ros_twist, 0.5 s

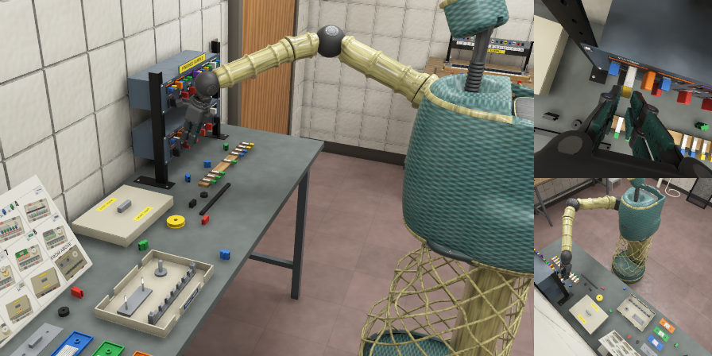R 974 17 1049, 33 0 -94, 1 -100 0, 19. Base. Camera 83 1638 1851, 30 -83 -46, -93 -36 4

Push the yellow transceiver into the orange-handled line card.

twist: {linear: {x: -0.029, y: -0.001, z: -0.006}, angular: {x: 0.01, y: -0.01, z: 0.02}}
gripper: {position: 0.019}
cmd_vel: {linear: {x: 0.000, y: 0.000}, angular: {z: 0.000}}
